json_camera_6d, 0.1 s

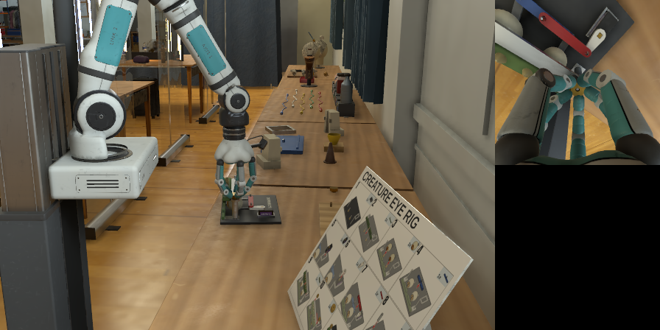R -34 72 1487, 0 96 27, -28 26 -92, 19, tips 0 -17 145, 15 -8 145, 12 13 145, -9 16 145, -17 -3 145. Base. Camera 551, 0 -96 -26
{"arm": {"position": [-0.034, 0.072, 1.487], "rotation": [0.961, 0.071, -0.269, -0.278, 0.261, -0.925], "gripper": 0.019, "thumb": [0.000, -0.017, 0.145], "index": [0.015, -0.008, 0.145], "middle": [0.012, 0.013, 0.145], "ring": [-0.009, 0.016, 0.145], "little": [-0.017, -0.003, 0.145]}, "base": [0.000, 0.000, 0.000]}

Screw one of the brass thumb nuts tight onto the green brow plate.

{"arm": {"position": [-0.034, 0.073, 1.488], "rotation": [0.920, 0.102, -0.380, -0.393, 0.249, -0.885], "gripper": 0.004, "thumb": [0.000, -0.005, 0.138], "index": [0.000, 0.011, 0.132], "middle": [0.000, 0.000, 0.135], "ring": [-0.004, -0.005, 0.133], "little": [0.004, -0.002, 0.133]}, "base": [0.000, 0.000, 0.000]}
